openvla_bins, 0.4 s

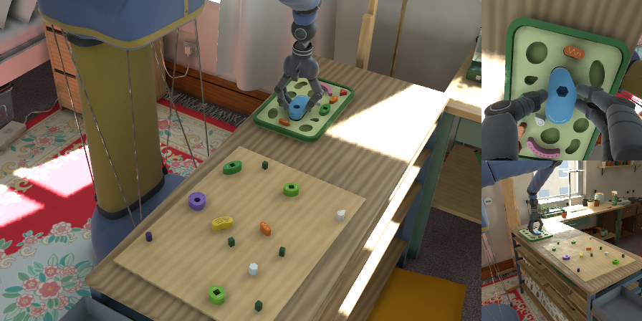R 183 -184 2035, -1 77 64, -93 -25 28, 48, tips 0 -36 176, 15 34 178, -15 35 178. Base. Camera 1185, 1 -78 -63

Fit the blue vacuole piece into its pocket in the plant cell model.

128 134 133 128 128 128 57 128 128 128 128 128 128 128 128 128 128 128 128
